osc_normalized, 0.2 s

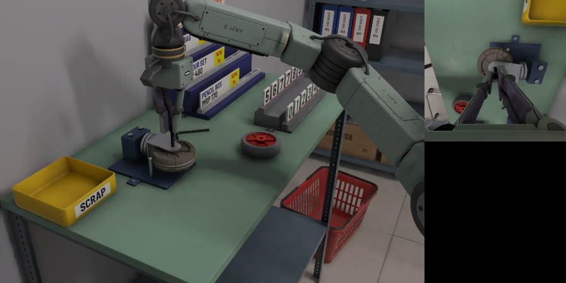R 729 -248 131, 0 0 -100, 92 -39 0, 10. Base. Camera 563 602 559, 8 -87 -48, -100 -9 0

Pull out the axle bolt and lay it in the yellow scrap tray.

[0.022, 0.014, 0.120, 0.000, 0.000, 0.000, 0.96, 0.000, 0.000, 0.000]
